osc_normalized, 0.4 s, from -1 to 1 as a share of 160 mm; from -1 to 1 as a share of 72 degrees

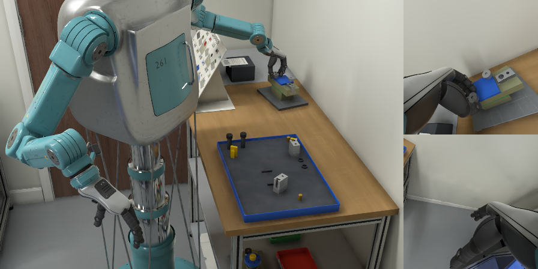R 286 -482 1093, 0 0 -100, 100 0 0, 96, tips 15 -12 123, 21 106 124, 4 106 125. L 144 738 957, 0 -1 -100, -40 -92 1, 27, tips 16 -26 124, 24 -68 125, 7 -68 125. Base. Camera 910 -1150 1888, -44 73 -52, 86 51 -1

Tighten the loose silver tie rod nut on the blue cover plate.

[0.000, 0.000, 0.000, 0.000, 0.000, 0.000, -1.00, 0.000, 0.000, 0.000, 0.000, 0.000, 0.000, 0.000, 0.000, 0.000, 0.002, 0.007, 0.003, 0.004, 0.004, 0.631, 0.42, 0.000, 0.000, 0.000, 0.000, 0.000, 0.000, 0.000, 0.000, 0.000, 0.000, 0.000, 0.000]
